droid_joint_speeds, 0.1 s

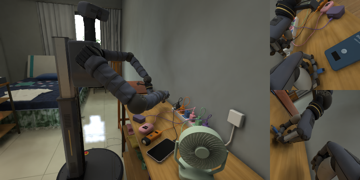R joints 48 31 -72 89 63 -13 -32, 599 19 63, 53 34 -78, 19 84 50, 0, tips 21 44 80, 17 48 124, 6 43 75, -10 40 66, -22 38 60. L joints 89 34 -125 94 104 -25 -22, 493 93 2, -8 7 -99, -32 94 9, 0, tips 18 -37 107, 23 -51 108, 7 -45 63, -10 -43 56, -22 -42 51. Torso joints 680. Base. Camera 182 -942 442, 17 95 -28, 99 -17 3

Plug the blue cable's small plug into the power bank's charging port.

[0.00, -0.01, -0.03, -0.03, 0.02, 0.04, -0.02, 1.00, 0.000, 0.000, 0.000, 0.000, 0.000, 0.000, 0.000, 0.000, 0.000, 0.000, 0.000, 0.000, 0.000, 0.000, 0.000, 0.11, -0.04, -0.21, 0.21, -1.17, 0.25, 1.29, 1.00, 0.000, 0.000, 0.000, 0.000, 0.000, 0.000, 0.000, 0.000, 0.000, 0.000, 0.000, 0.000, 0.000, 0.000, 0.000, 0.015, 0.000, 0.000, 0.00]
